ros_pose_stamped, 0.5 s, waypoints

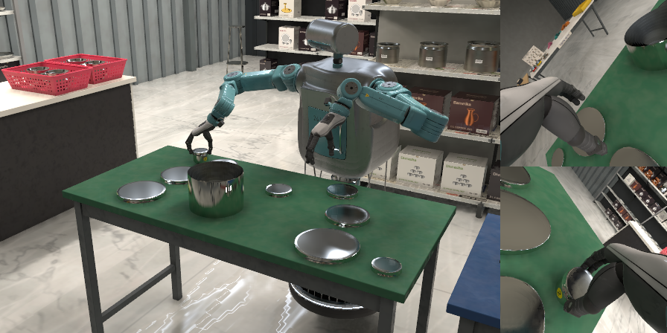R 471 -417 46, 1 0 -100, 64 -77 0, 65, tips 15 7 124, 21 87 126, 4 88 125. L 534 300 230, 0 0 -100, -100 0 0, 87, tips 15 4 125, 21 -98 126, 4 -98 125. Base. Camera 1753 1317 803, -63 -69 -36, -74 67 -1
right_pose: {position: {x: 0.4715, y: -0.4175, z: 0.0458}, orientation: {x: -0.940, y: -0.342, z: -0.004, w: 0.000}}
right_gripper: {position: 0.0651}
right_thumb: {thumb_x: 0.0155, thumb_y: 0.0075, thumb_z: 0.1243}
right_index: {index_x: 0.0213, index_y: 0.0872, index_z: 0.1257}
right_middle: {middle_x: 0.0042, middle_y: 0.0879, middle_z: 0.1253}
left_pose: {position: {x: 0.5336, y: 0.2997, z: 0.2297}, orientation: {x: -0.706, y: 0.708, z: 0.001, w: 0.002}}
left_gripper: {position: 0.0868}
left_thumb: {thumb_x: 0.0151, thumb_y: 0.0040, thumb_z: 0.1246}
left_index: {index_x: 0.0212, index_y: -0.0980, index_z: 0.1257}
left_middle: {middle_x: 0.0041, middle_y: -0.0977, middle_z: 0.1254}
base: {forward: 0.0000, left: 0.0000, turn_left: 0.000}

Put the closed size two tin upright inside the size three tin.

right_pose: {position: {x: 0.4761, y: -0.4099, z: 0.0746}, orientation: {x: -0.937, y: -0.350, z: -0.004, w: 0.000}}
right_gripper: {position: 0.0485}
right_thumb: {thumb_x: 0.0155, thumb_y: 0.0181, thumb_z: 0.1243}
right_index: {index_x: 0.0210, index_y: 0.0800, index_z: 0.1257}
right_middle: {middle_x: 0.0041, middle_y: 0.0824, middle_z: 0.1246}
left_pose: {position: {x: 0.5339, y: 0.2998, z: 0.2297}, orientation: {x: -0.706, y: 0.708, z: 0.001, w: 0.002}}
left_gripper: {position: 0.0871}
left_index: {index_x: 0.0212, index_y: -0.0979, index_z: 0.1259}
left_middle: {middle_x: 0.0041, middle_y: -0.0975, middle_z: 0.1254}
base: {forward: -0.0002, left: 0.0000, turn_left: 0.000}
